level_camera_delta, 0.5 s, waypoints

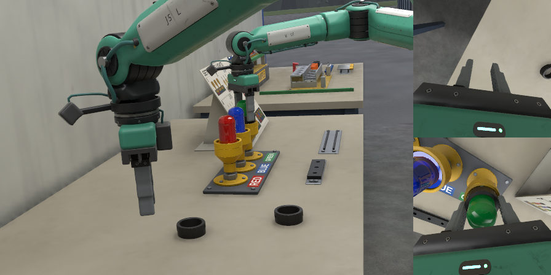R 88 303 1527, 0 100 0, -39 0 92, 57. L -109 260 730, 0 100 -1, -9 1 100, 34. Base. Camera 442, -2 23 97, 100 8 0

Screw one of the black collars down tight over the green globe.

R500500499499494500510 L500500500 B500500500
